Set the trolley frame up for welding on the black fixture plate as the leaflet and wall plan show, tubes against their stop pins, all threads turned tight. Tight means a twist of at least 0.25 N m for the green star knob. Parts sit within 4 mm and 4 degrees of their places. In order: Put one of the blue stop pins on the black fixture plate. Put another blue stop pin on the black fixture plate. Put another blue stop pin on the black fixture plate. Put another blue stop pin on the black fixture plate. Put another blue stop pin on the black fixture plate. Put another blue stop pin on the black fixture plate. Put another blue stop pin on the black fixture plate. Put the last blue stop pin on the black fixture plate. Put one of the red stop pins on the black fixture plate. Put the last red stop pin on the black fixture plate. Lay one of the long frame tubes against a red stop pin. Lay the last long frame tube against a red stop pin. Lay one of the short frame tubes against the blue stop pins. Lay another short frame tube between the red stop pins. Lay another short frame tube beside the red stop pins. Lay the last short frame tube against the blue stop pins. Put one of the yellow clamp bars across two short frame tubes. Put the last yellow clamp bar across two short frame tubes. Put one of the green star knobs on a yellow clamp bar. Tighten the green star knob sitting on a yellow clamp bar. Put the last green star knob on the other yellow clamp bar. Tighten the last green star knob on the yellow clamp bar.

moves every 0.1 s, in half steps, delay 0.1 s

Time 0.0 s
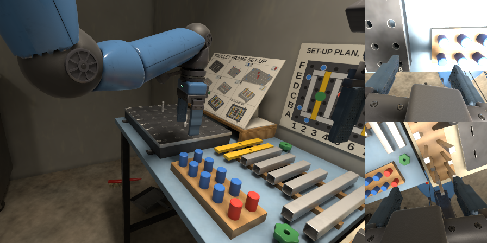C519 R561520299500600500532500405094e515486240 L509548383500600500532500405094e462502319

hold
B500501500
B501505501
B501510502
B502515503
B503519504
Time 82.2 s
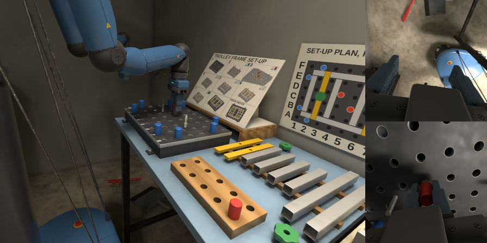C519 R499558456500600500551500414024e450503393 L413548562500600500555500417094e385502489

R499510498
R500510500
R500510500
R500508500
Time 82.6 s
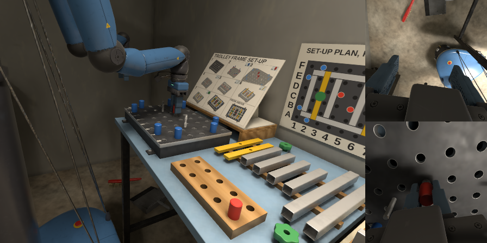C519 R499561456500600500551500414024e450503393 L413548562500600500555500417094e385502489

R500510500
R500510500
R502510499
R500508500
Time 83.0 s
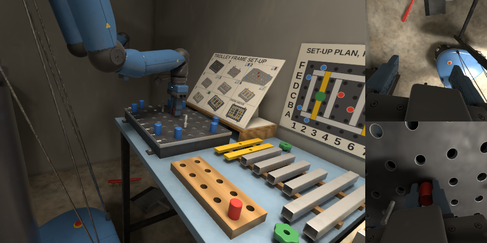C519 R499563456500600500551500414024e450503393 L413548562500600500555500417094e385502489

R500504500
hold
hold
R500500500
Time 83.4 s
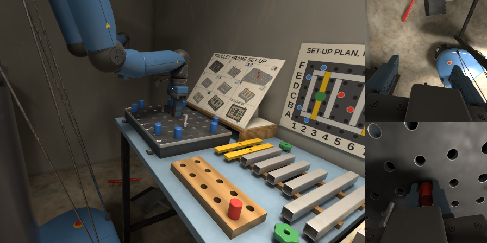C519 R499564456500600500551500414024e450503393 L413548562500600500555500417094e385502489

hold
hold
hold
R500498500
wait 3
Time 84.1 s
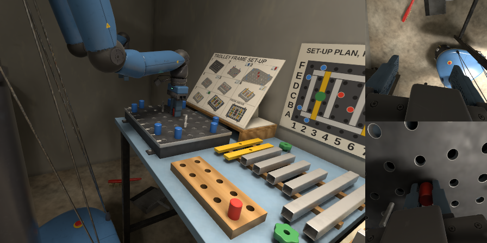C519 R499564456500600500551500414024e450503393 L413548562500600500555500417094e385502489

R500498500500500500512
R500500500
hold
R500502500
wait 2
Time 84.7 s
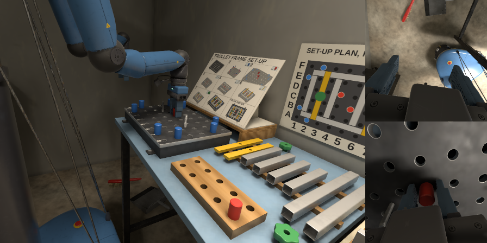C519 R499564456500600500551500414036e450503393 L413548562500600500555500417094e385502489

hold
R499482498
R499456498
R504430485
R510412463
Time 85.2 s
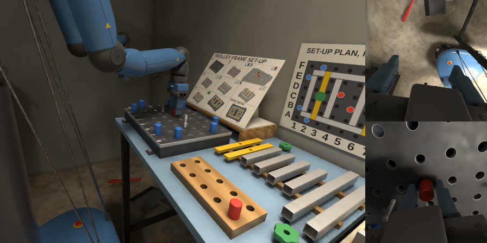C519 R499560456500600500551500414036e450503393 L413548562500600500555500417094e385502489

R518428433500500500500
R526464400
R532490380
R533498375
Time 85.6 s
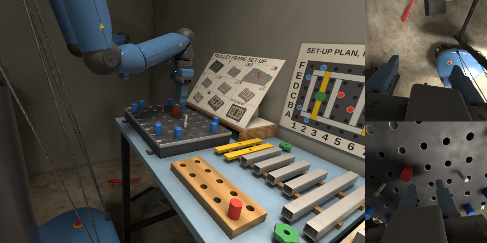C519 R503545442500600500551500414036e448505386 L413548563500600500555500417094e385502489

R533500375
R534502377
R532502378
R532500378
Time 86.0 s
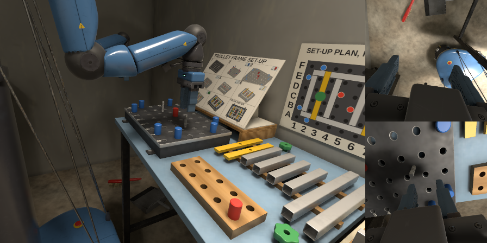C519 R510545414500600501551501414036e443507377 L413548562500600500555500417094e385502489

R534500377
R533502375
R533502375
R534502377
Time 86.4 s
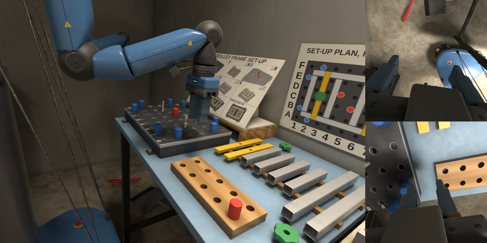C519 R517545387500600501551501414036e442507373 L413548562500600500555500417094e385502489

R534500377
R534500377
R534504377
R533510375
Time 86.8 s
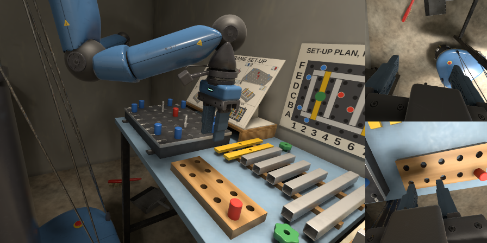C519 R525545360500600501551501414036e448506370 L413548562500600500555500417094e385502489

R532524378
R531542386
R524554414
R514558451
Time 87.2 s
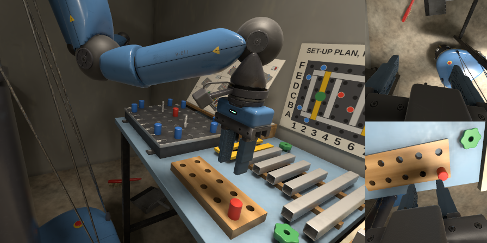C519 R532550334500600501551501414036e459503363 L413548562500600500555500417094e385502489

R505544479
hold
hold
hold
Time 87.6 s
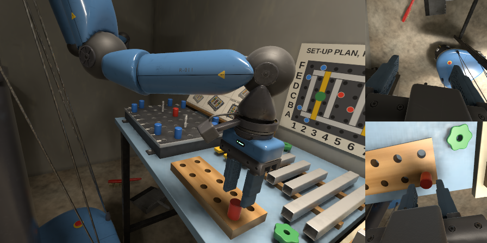C519 R534559328500600500551500414036e461502360 L414548562500600500555500417094e385502489

R500506500
R502526499
R502546499
R500552500
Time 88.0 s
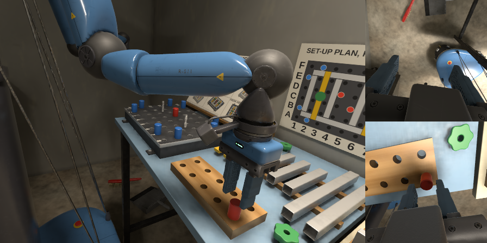C519 R534562328500600500551500414036e461502360 L413548562500600500555500417094e385502489

R498544501
R500524500
R500506500
hold
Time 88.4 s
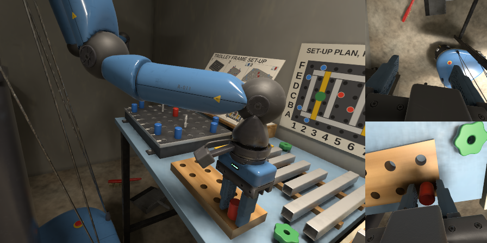C519 R534571328500600500551500414036e461502360 L414548562500600500555500417094e385502489

hold
R500500500500498500477
hold
hold
hold
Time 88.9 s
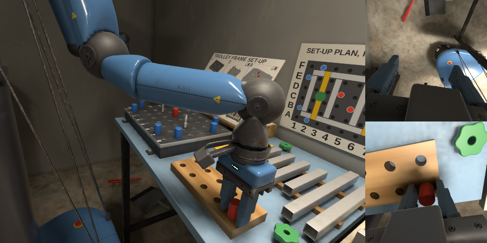C519 R534571328500600500551500414028e461502360 L413548562500600500555500417094e385502489

hold
hold
R500494500
R500474500
R500450503
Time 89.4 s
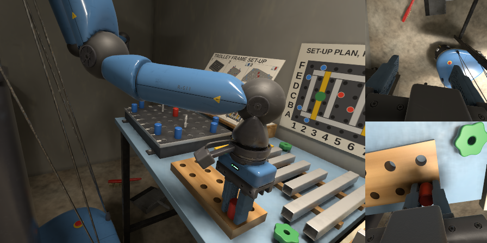C519 R534570328500600500551500414024e461502360 L414548562500600500555500417094e385502489

R495428521
R491420541
R482432575
R478452602
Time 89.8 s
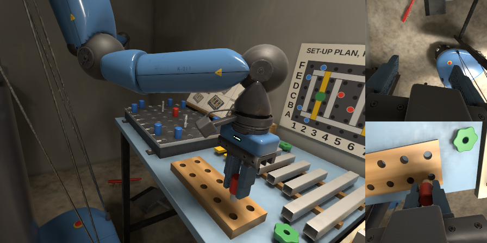C519 R533556332500600500551500414024e459503362 L414548562500600500555500417094e385502489

R474472618
R470486623
R467496621
R465500619
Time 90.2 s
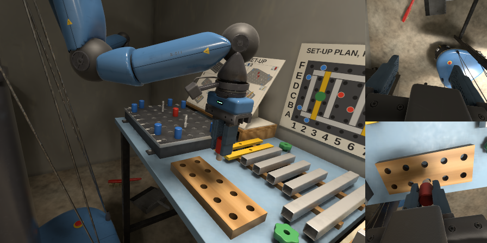C519 R527549357500600499551499414024e450506370 L413548562500600500555500417094e385502489

R464500620
R460500618
R457500618
R455502619
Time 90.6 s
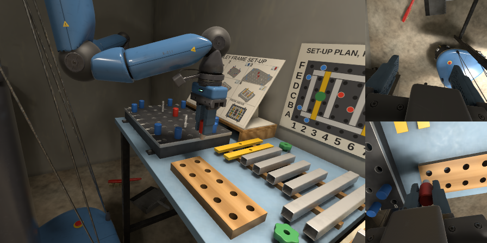C519 R518549386500600499551499414024e441507374 L414548562500600500555500417094e385502489

R453502618
R450502615
R449500614
R447502615
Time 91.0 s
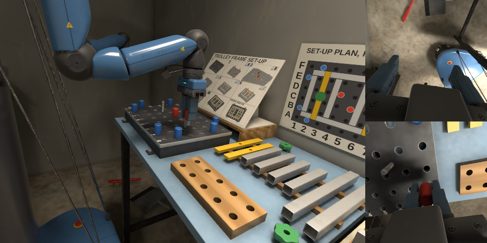C519 R509549409500600499551499414024e439507375 L413548562500600500555500417094e385502489

R445512612
R446524603
R460538574
R478544541
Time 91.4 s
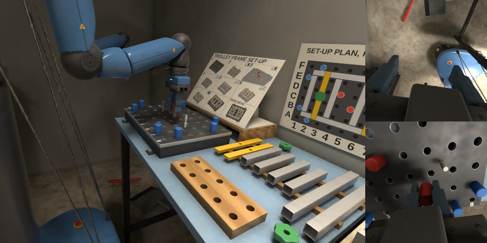C519 R498552433500600499551499414024e441507379 L413548562500600500555500417094e385502489

R490528517
R498508504
hold
hold
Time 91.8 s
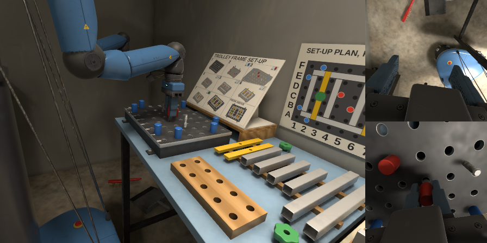C519 R495558438500600500551500414024e441507380 L414548562500600500555500417094e385502489

hold
R501502502
R501504502
R501506502
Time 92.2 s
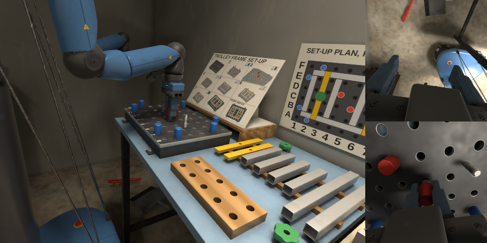C519 R495558439500600500551500414024e441507380 L413548562500600500555500417094e385502489

R500508500
R499510498
R500510500
R500510500
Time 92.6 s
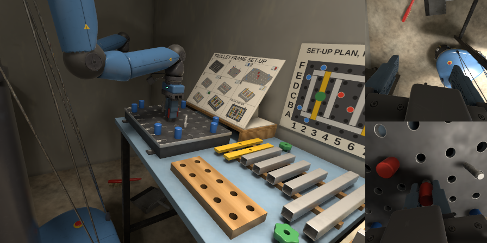C519 R495561439500600500551500414024e441507380 L413548562500600500555500417094e385502489

R500510500
R499510498
R500510500
R500508500
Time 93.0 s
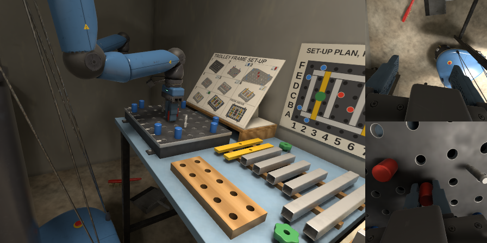C519 R495563439500600500551500414024e441507380 L413548562500600500555500417094e385502489

R500504500
hold
hold
R500498500
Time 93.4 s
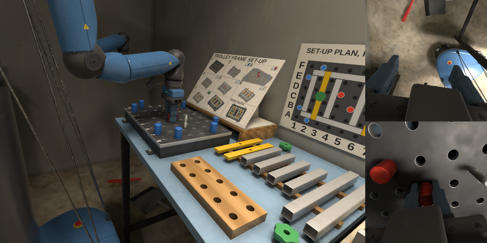C519 R495564439500600500551500414024e441507380 L413548562500600500555500417094e385502489

hold
hold
hold
R500500500500500500513
hold
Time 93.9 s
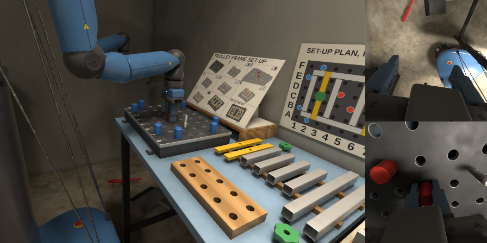C519 R495564439500600500551500414024e441507380 L413548562500600500555500417094e385502489

R500502500
hold
hold
hold
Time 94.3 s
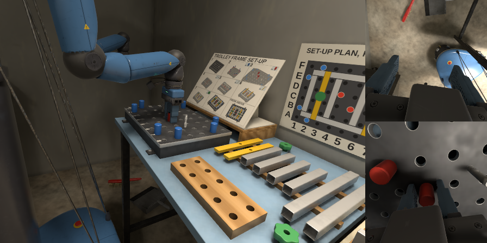C519 R495564439500600500551500414037e441507380 L413548562500600500555500417094e385502489

R499492498
R499470498
R499444496502502499500
R502420476502504499500
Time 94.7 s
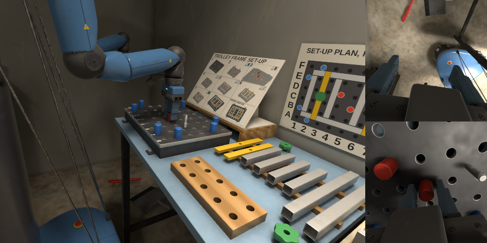C519 R495560439500600500551500414037e441507380 L413548562500600500555500417094e385502489

R504414448500504500500
R507444411498508501500
R510480384498510501500
R512496373497510500500
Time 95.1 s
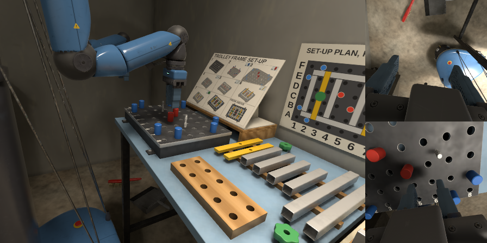C519 R496545424500600501547500412037e438507376 L413548562500600500555500417094e385502489

R510500371497512500500
R510500371500512500500
R512500373500512500500
R512502373497512500500
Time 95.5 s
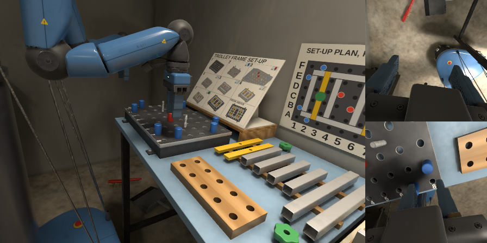C519 R499545396500600501539501408037e427507369 L413548562500600500555500417094e385502489

R512502373497510500500
R512502373497510500500
R510502371497512500500
R512500370497512500500
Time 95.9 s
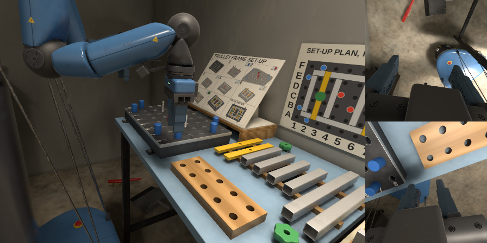C519 R501545369500600501532501405037e424507372 L413548562500600500555500417094e385502489

R512500370497512500500
R510502371497512500500
R510506371498510501500
R512518373498510501500
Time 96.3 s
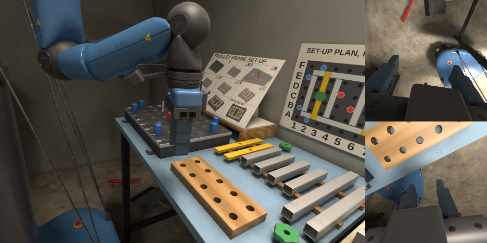C519 R504545337501600501522501403037e435507372 L413548562500600500555500417094e385502489

R511530386496510501500
R507544421496508501500
R501546457
R500528483
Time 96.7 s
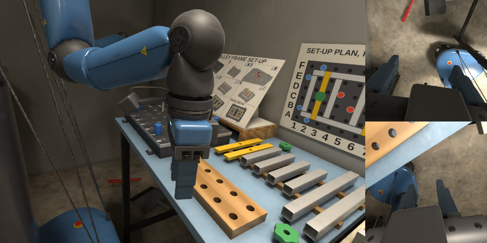C519 R506554319500600500517500401037e442507366 L414547562500600500555500417094e385502489

hold
R500500500500500500500
hold
B500499501
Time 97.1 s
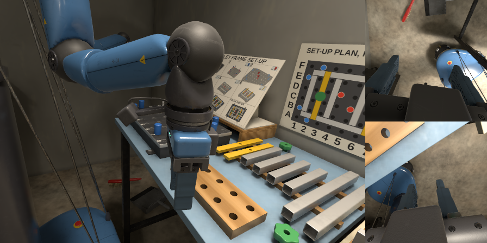C519 R505555319500600500517500401037e442507366 L413548562500600500555500417094e385502489

B501492508
B504481519
B507469531
R506506495 B509458541
